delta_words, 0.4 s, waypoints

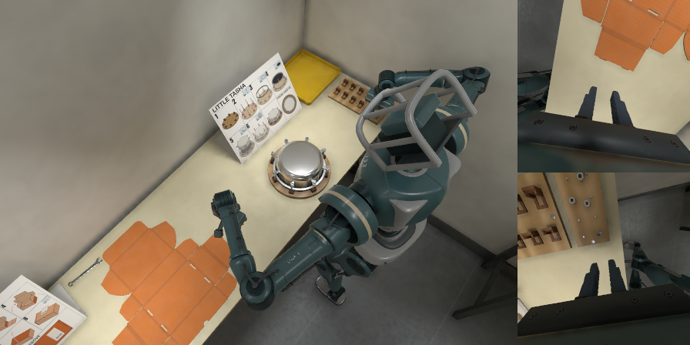R 436 1286 986, 0 100 -1, 78 -1 -63, 18. L -172 1216 454, -1 100 -1, -85 0 53, 26. Base. Camera 1381, -6 88 48, 100 6 0

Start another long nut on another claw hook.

R right 29 down 43 away 34 cw 2 L right 0 B500500500
